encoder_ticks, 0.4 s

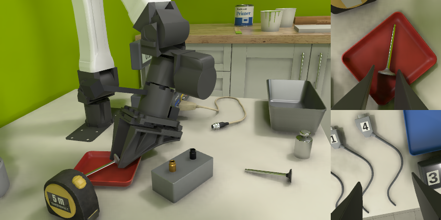R joints 0 29 69 86 88 2, 398 -292 118, -8 3 -100, 2 100 3, 75. L joints 24 -1 137 48 66 72, 198 123 22, -23 -34 -91, -76 64 -5, 34. Camera 415 -267 282, -28 89 -37, 96 29 -4
2051,2383,2833,3026,3054,2066,75,2316,2036,3612,2595,2802,2865,34

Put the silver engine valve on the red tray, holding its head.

2051,2383,2833,3026,3054,2066,75,2316,1984,3529,2718,2802,2865,34
